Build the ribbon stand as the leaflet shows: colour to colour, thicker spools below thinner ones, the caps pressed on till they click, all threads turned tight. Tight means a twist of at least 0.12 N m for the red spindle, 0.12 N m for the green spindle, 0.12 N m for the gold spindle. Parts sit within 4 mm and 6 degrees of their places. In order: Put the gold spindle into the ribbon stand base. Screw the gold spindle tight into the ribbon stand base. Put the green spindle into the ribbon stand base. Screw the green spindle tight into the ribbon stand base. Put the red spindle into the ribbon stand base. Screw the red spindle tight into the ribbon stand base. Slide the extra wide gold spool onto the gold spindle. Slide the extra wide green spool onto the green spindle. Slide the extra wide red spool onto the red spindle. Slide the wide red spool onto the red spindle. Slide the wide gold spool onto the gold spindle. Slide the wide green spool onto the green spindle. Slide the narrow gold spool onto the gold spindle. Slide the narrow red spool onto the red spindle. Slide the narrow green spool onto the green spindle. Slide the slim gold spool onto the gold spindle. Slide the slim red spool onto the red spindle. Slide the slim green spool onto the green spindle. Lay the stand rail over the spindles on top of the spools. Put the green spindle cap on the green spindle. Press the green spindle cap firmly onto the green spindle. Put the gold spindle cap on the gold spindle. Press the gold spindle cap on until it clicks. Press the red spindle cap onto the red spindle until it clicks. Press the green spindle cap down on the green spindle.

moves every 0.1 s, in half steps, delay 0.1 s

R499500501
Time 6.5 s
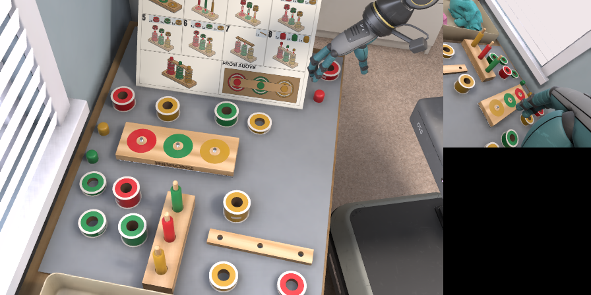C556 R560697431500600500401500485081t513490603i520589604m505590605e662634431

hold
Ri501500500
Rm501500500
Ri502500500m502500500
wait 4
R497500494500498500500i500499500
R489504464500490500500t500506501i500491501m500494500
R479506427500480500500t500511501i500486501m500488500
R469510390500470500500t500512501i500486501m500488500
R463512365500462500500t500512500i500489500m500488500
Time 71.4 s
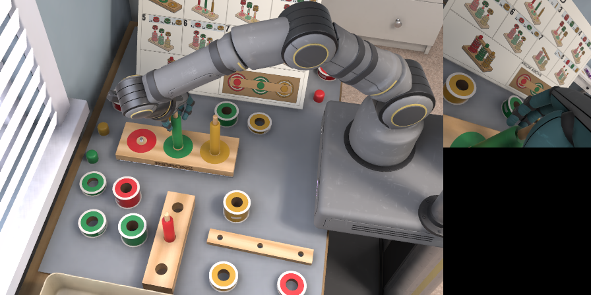C556 R480737430500600500545500589030t512518605i520560605m505560605e540654413

R501498499500372500500
R501498499499372501500t501500500
R501498499499374501500
R500498500499374501500
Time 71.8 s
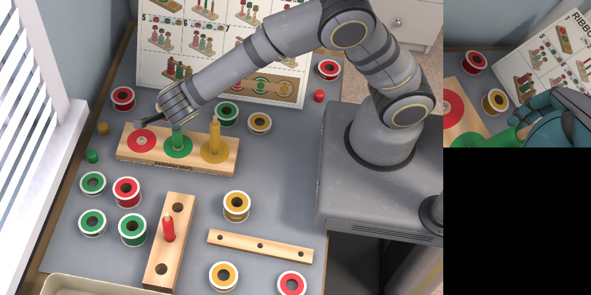C556 R480736430500600500482500598030t512518605i520560606m505561605e549645414

R500500500500376500500
R503500500500386500500
R503500500499402501500
R501498501499434501500
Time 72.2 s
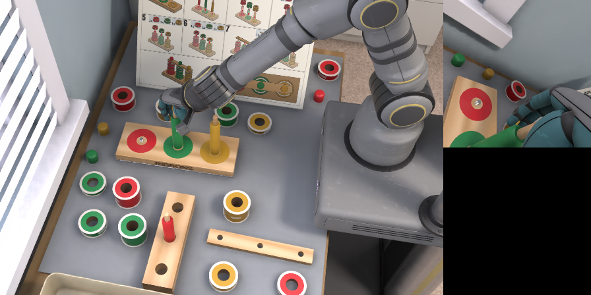C556 R480736430501600500419500559030t513518604i520560606m505561605e562638418

hold
hold
hold
hold
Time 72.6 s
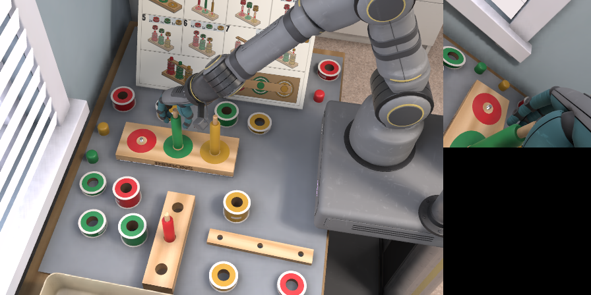C556 R480736430500600500411500546030t513518604i520560606m505561605e564637419

Rt500503500i500495500m500497500
R497498503497500500500t500505500i500493500m500495500
Rt500505500i500493500m500494500
Rt500505500i500494499m500494500
Rt500504500m500494500
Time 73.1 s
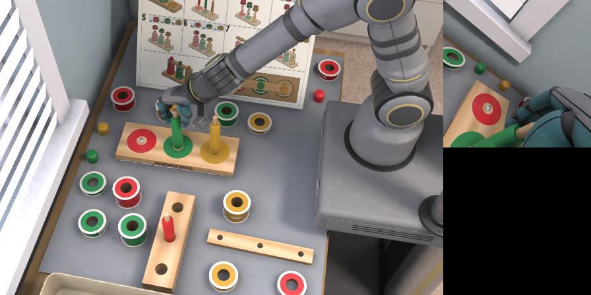C556 R480736430500600499411501546020t513522605i520554606m505556606e564637420

Rt500501499m500499499
Rt500505499i500495499m500498499
R500500500500504500500t501511497i499493498m500497498
R500500500500532500500t501513497i499492498m500495498
R500500500500566500500t501513496
